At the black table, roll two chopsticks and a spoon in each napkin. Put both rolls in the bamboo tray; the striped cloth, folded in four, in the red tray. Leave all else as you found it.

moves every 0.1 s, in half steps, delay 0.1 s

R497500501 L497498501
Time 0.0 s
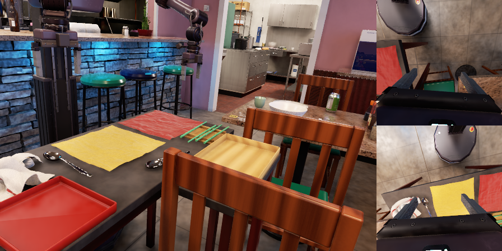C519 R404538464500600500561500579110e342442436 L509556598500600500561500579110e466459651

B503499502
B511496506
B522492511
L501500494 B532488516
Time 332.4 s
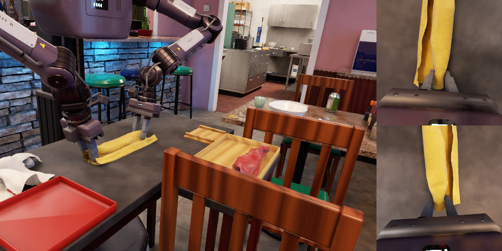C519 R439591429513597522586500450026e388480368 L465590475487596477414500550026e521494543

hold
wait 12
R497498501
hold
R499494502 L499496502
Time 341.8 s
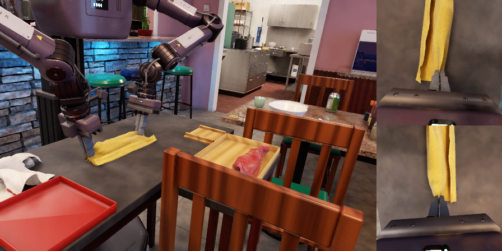C519 R438587428512597522586501450003e385478368 L465587475487597478414500551002e522493543

R499494502 L499494502
R499490502 L499490502
R498488504 L499488502
R498486504498500499500 L501488503
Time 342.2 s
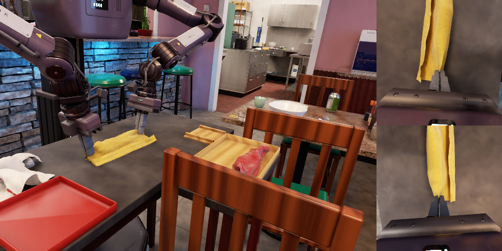C519 R438586428512597522586501450003e385478368 L465586475487597478414500551002e522492543

R501486503 L501488503502498501500
R502486501 L500486500
R500486500 L500486500500500500500
R499488502 L502488501
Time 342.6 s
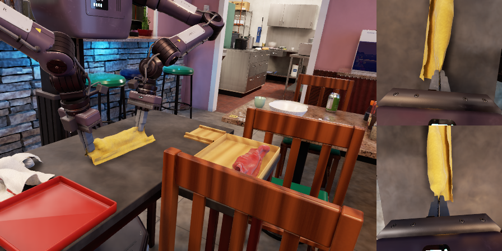C519 R438583428513597522586500450003e384477368 L465583475487597478413499550002e522491542

R499488502 L501488503
R499486502 L501488503
R499488502 L500488500
R500490500 L500488500
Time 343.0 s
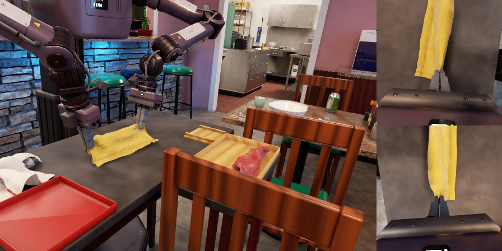C519 R438580428513597522586500450003e383476368 L466581475487597478413500550002e523490543

R500492500
hold
L499498502
hold
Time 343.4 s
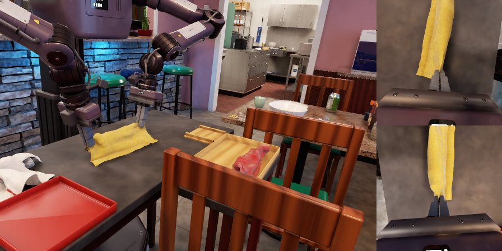C519 R439579428513597522586500450003e382475368 L466580474487597478413500550002e523489543

hold
hold
R501496503 L501496503
R501492503 L501492503
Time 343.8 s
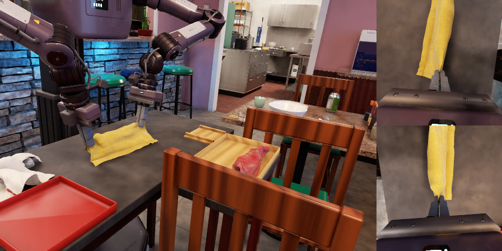C519 R439579428513597522586500450003e382475368 L466580474487597478413500550002e523489542

R504482502 L504482502
R508472502 L508472502
R512466504 L510466503498502499500
R513464504501500498500 L513466502
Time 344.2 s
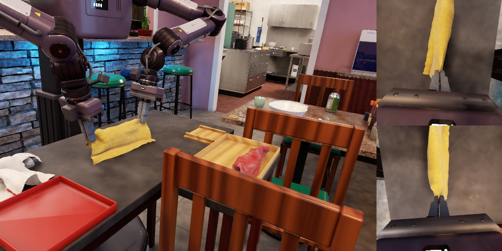C519 R440575428513597522586500450003e382474367 L467575474487597478414500550002e524487543

R520470505 L518470504
R524478505502500501500 L522476504
R532486507e546494494 L530482506
R538490510 L536488509
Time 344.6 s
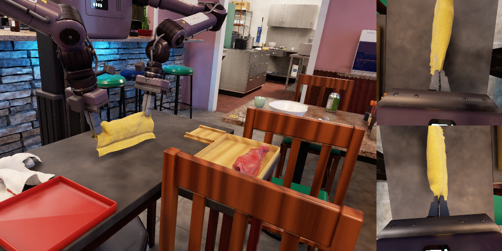C519 R445569429513596523586500449003e384473367 L472569475487597478414500551002e525482546

R538492510 L537492511
R536492509 L538490510
R536490509 L536490509
R536492509 L536492509
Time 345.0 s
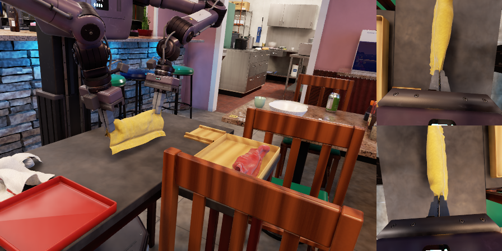C519 R453567430513597523586501450003e395472366 L480567476487597478414500551002e525479553

R538494510 L536494509
R538496510 L538496510
R538498510 L538496510
R538498510 L538498510
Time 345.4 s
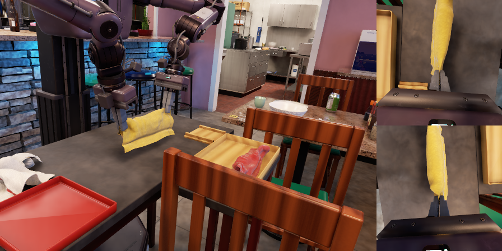C519 R462567432513597523586501450003e404473367 L489566478487597478414500551002e524476559

R535498511 L538498510
R536498509 L538498510
R536500509 L536500509e498486513
R536500509 L536500509
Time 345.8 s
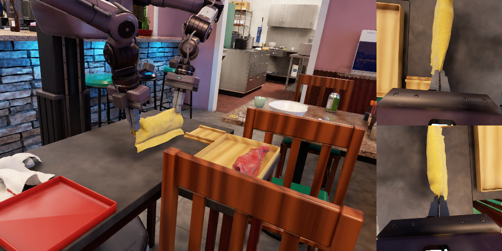C519 R471567434513597523586501450003e412473368 L497566480487597478414500551002e522474563

R538500510 L538498510
R538498510 L538498510
R536498509 L538498510
R536498509 L536498509
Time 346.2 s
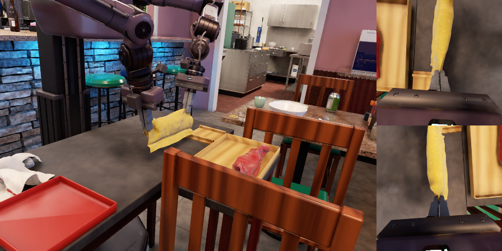C519 R479567436513597523586501450003e420474371 L506566482487597478414500551002e522472566

R536500509 L536500509
R534500508 L536500509
R532498507 L534498508
R528498507 L530498508
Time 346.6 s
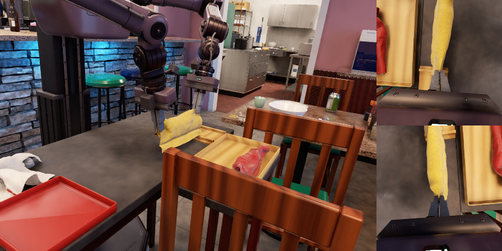C519 R488567438513597523586501450003e427474374 L515566484487597478414500551002e521471568

R518498504 L518498504
R508500502 L505498503
L500498500
hold
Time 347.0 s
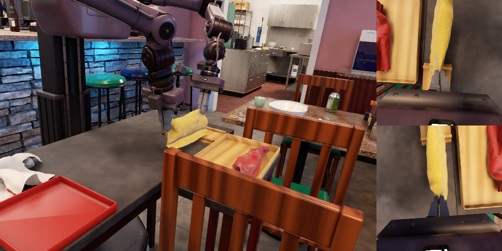C519 R492567438513597523586500450003e431475376 L518566484487597477414500551002e521471569

hold
R497498501
hold
hold
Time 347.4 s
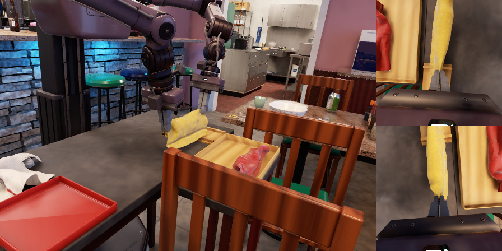C519 R492567438513597523586500450003e431475376 L519566484487597478414500551002e521471568

R496498498
L496498500
hold
hold
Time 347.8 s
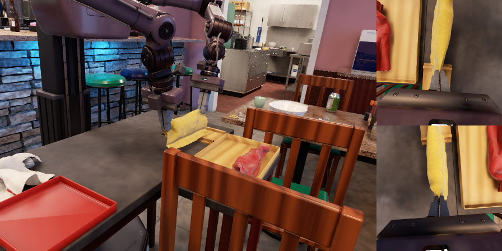C519 R491567438513597523586500450003e431475375 L518566484487597478414500551002e521471568

hold
hold
hold
hold
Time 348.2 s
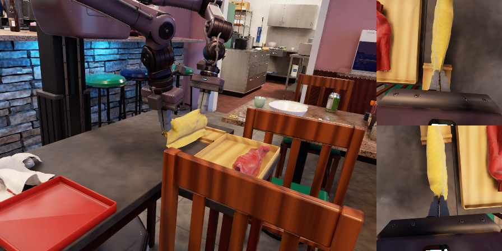C519 R491567438513597523586500450003e431475375 L518566484487597478414500551002e521471568

hold
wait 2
L498498499
R498498499
R501500498 L502498496
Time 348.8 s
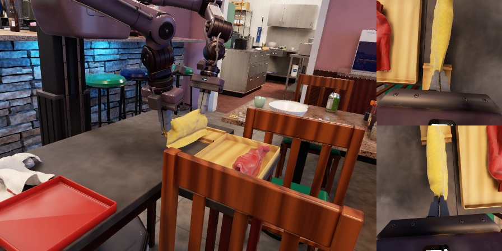C519 R491567438513597523586500450003e431475375 L518566484487597478414500551002e521471568

R507500495 L507500495
R512502490 L513500491
R517502488 L517500488
R518502487 L520500487
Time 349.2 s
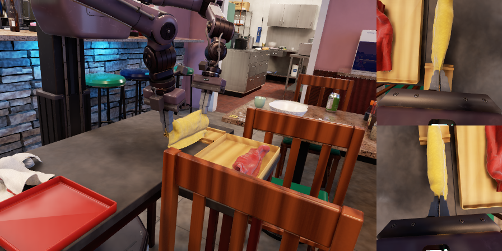C519 R493567437513597523586500450003e432475376 L520566483487597478414500551002e521471567

R518502487 L520500487
R520502487499500497500 L520500487
R520502487 L520500487500498500500
R517502488 L518500487
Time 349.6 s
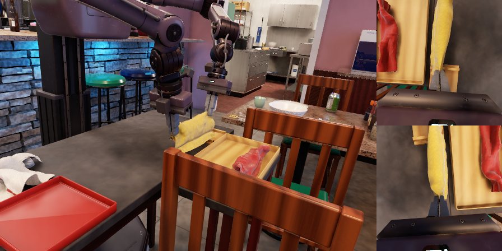C519 R498568434513597523586500450003e433475377 L525567480487597478414500551002e523471564

R518504487 L518500487
R520504487 L520502487
R520504487 L519504489
R517504488 L519506489
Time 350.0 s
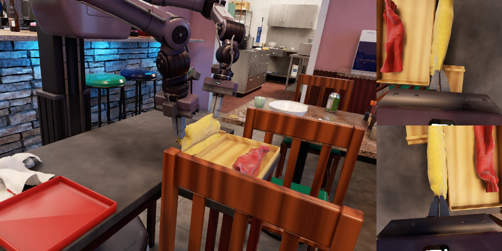C519 R503569431514597522586500450003e435475378 L530567477487597478414500550002e524472560

R517506488 L517506488
R517508488 L516508490
R517510488 L518510491
R516510490 L517510488
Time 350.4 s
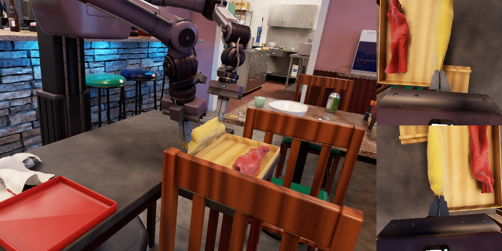C519 R507571428514597522586500450003e437475380 L534569475487597478414500550002e525472556

R517508488 L517510488
R517508488 L516510490
R516510490 L516510490
R516512490 L516512490
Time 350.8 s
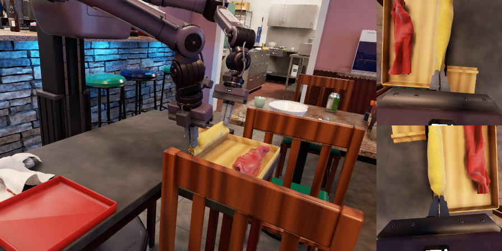C519 R512573426514597522586500450003e440476382 L539572472487597478414500550002e526474552

R516512490 L516514490
R516512490 L514512489
R514512489 L514512489
R513512491 L513514491
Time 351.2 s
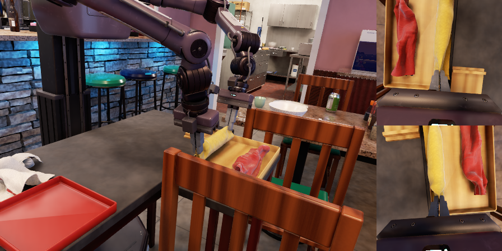C519 R516577424514597522586500450003e443478384 L543575470487597478414500550002e526475548

R513514491 L512516493
R511516492 L512516493
R511516492 L512516493
R510512494 L510512494
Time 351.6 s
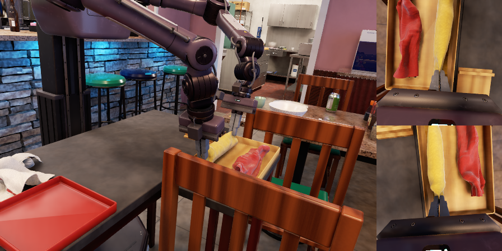C519 R519580422513597522586500450003e445480387 L546579468487597478414500550002e526477543

R504506496 L504506496
R499502497 L501502498
R498500499
hold
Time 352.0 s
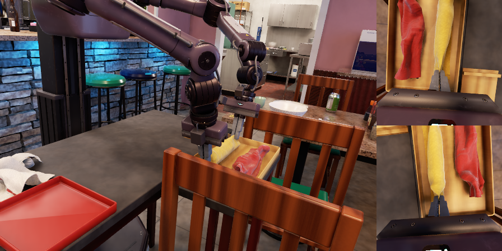C519 R521582420514597522586499450003e446481388 L548581467487597478414500550002e526478541

hold
hold
R497500501 L497500501
R497502501 L497502501
R497502501 L497504501
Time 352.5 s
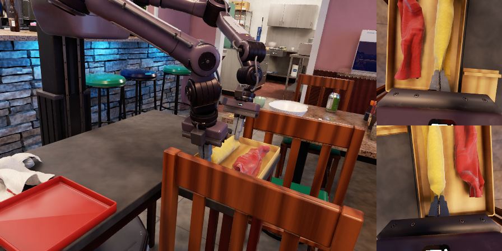C519 R521583420514597522586499450003e447481389 L548582467487597477414500550002e526478541

R497504501499500502500 L497506501
R496506500 L497508501
R497506501 L497508501
R498506499 L497508501
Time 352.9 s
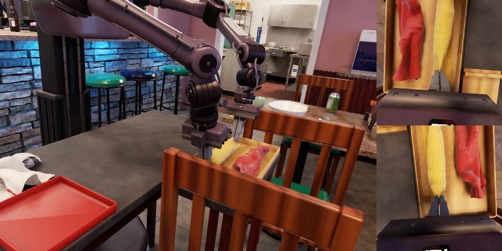C519 R521584421513597522586500450003e447481390 L548584467487597478414500550002e526479540

R498504499 L498506499501500498500
R496504498 L498504499
L497502501
R497500501
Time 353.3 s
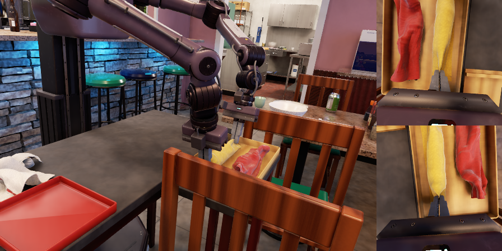C519 R521585420513597522586500450003e448482390 L548585467487597478414500550002e526480540

hold
hold
hold
R497498501500500500519 L498498499500500500520
hold
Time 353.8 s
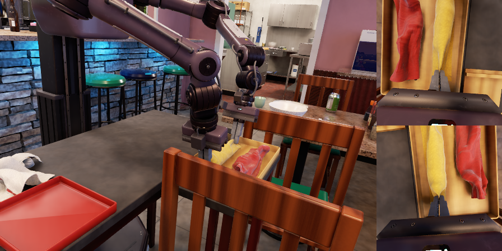C519 R521586421513597522586500450003e448482390 L548585467487597478414500550002e526480540

L497498501
hold
hold
hold
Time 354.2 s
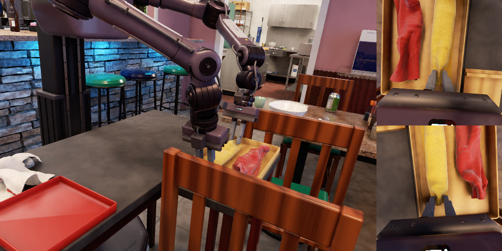C519 R521586421513597522586500450022e448482390 L548585467487597478414500550021e526480540

R496498498
hold
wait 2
R497496501 L497496501
R497492501 L497492501
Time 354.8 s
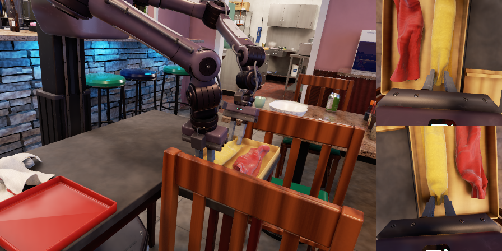C519 R521585420513597522586500450022e448482390 L548585467487597478414500550022e526480540

R496484498 L499484502
R495476497 L499474502
R495468497 L498468504
R495466497 L497466505
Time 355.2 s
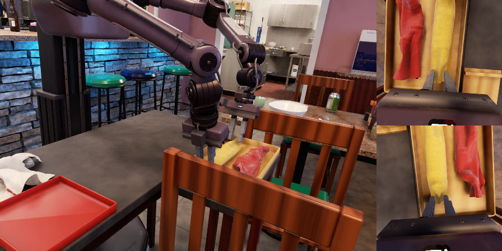C519 R521582420513597522586500450022e447481389 L549582467487597478414500550022e526479541

R494464499 L497464505
R491466500 L494466504
R489468504 L488470505
R484472505 L485470508
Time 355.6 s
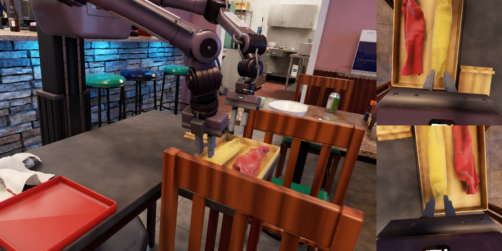C519 R520575420513597522586500450022e445477386 L548575468487597478414500550022e527475544

R478476509 L479474510
R474478512 L475478510e501488512
R472478511e487486487 L472480511e496486516
R471480513 L471480513
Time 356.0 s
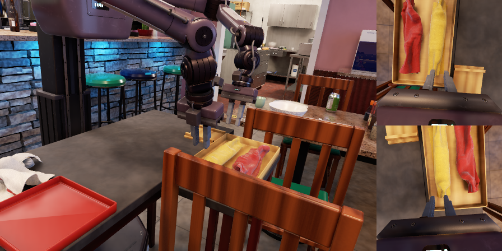C519 R516570422513597522586500450022e442474383 L545570470487597478414500550022e526472549

R471480513 L471480513
R472482511 L471482513
R475482510 L475482510
R477486511 L478484509
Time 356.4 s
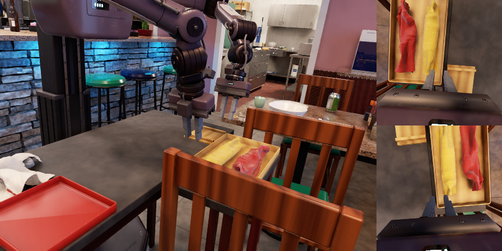C519 R511566424513597522586500450022e438472380 L539566473487597478414500550022e526470554

R483490507 L484490505
R490494502 L491494505
hold
hold
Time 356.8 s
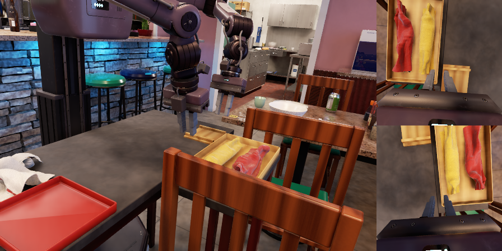C519 R507563426513597522586500450022e436471378 L536563474487597478414500550022e525469556

hold
B498497500
R497498501501500498500 B491490500
B481480500
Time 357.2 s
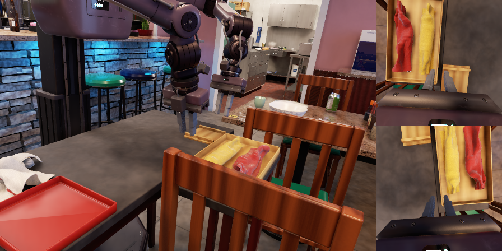C519 R507564425513597522586500450022e436471378 L535564474487597478414500550022e525469556

B471470500
B464462500
B461458500
B460457500
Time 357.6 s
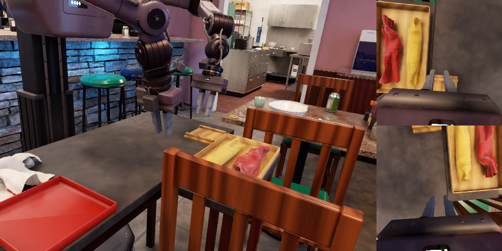C519 R487563420513597522586500450022e419471373 L516563468487597478414500550022e509469552

L504502500499500502500 B462459500
L505504503 B467464500
B474472500
B482482500
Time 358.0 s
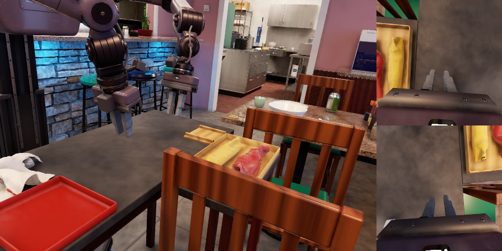C519 R465563413514596523586500450022e396471366 L493563461487597478414500550022e485469545

B492492500
hold
hold
R499500502
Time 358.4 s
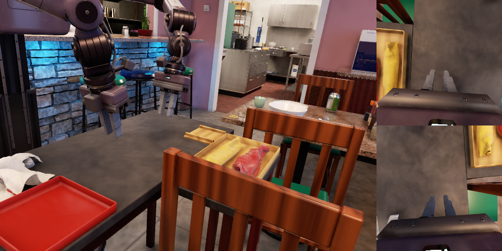C519 R461563412513597522586500450022e389471364 L489563460487597478414500550022e478470543

hold
hold
hold
L498498499
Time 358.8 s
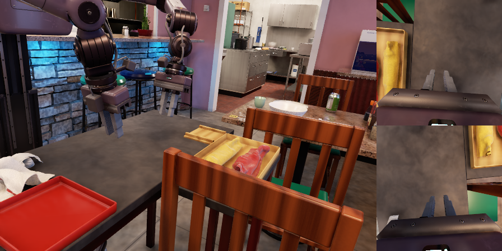C519 R460563412513597522586500450022e389471364 L489563460487597477414500550022e479469543

hold
hold
R496498498500502500500 L494498499
R493498496499504502500 L485498495
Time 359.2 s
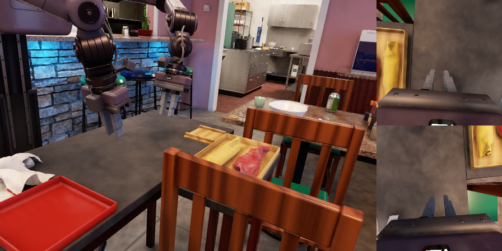C519 R461563412513597522586500449022e389471364 L489563460487597477414500550022e478469543

R488500492497510505500 L468500489497500501500
R484502488496516507500 L452502481495500502500
R481502484496520509500 L442504478494500504500
R480502481495522511500 L435504474494500504500
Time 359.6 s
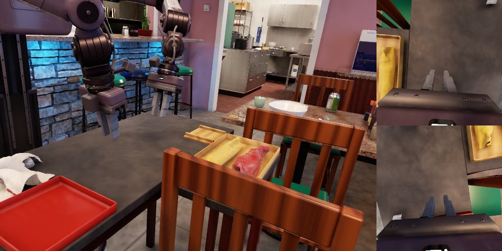C519 R458564410511598519581502442022e389471364 L481564457485596475414500550022e478470543

R480504481493524510500 L432504471494500504500
R480504481493524510500 L429504472494500504500
R478504480495524511500 L432504471492500503500
R478502482495524511500 L433504473493500505500
